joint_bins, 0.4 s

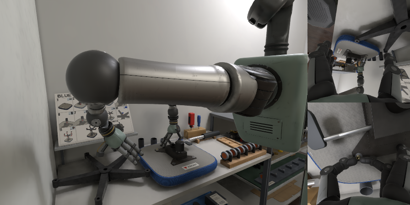R joints 85 19 -113 53 -70 16 64, 624 -201 72, -11 5 -99, 46 89 0, 4, tips 0 -12 129, 23 92 137, 0 10 131, -23 93 137. L joints 109 67 -122 102 -51 29 -42, 523 291 223, 7 -54 -84, 99 13 0, 126, tips 0 76 145, 23 -74 147, 0 -74 147, -23 -74 147. Torso joints 629. Base. Camera -56 690 568, 69 -70 -17, -71 -70 -2

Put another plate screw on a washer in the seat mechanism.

128 128 128 128 128 128 128 12 128 125 129 128 128 127 128 133 129 128 128 128 128 128 128 128 128 128 128 255 128 128 128 128 128 128 128 128 128 128 128 128 128 128 128 128
